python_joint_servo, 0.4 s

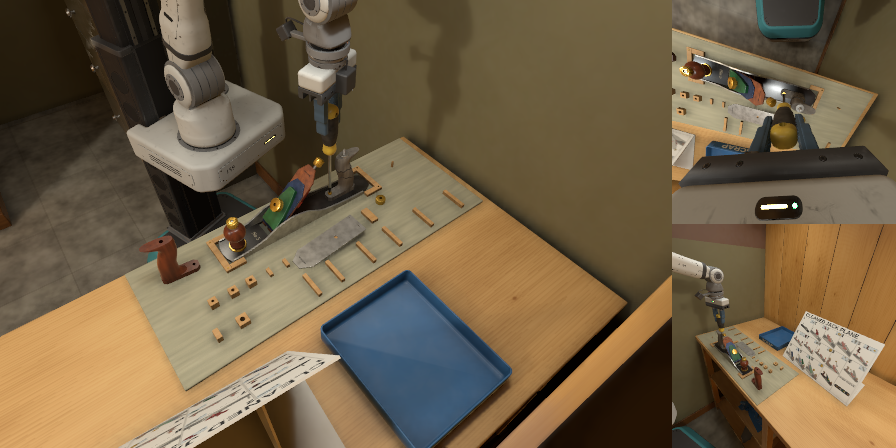R joints 7 6 103 0 71 -11, 497 -53 1026, 0 0 -100, -6 100 0, 31. Torso joints 366. Camera 893 -594 1510, -38 54 -75, 81 58 1
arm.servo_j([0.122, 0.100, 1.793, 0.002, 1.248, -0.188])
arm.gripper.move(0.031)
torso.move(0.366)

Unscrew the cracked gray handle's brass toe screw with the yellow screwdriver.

arm.servo_j([0.124, 0.103, 1.787, 0.001, 1.253, -1.185])
arm.gripper.move(0.021)
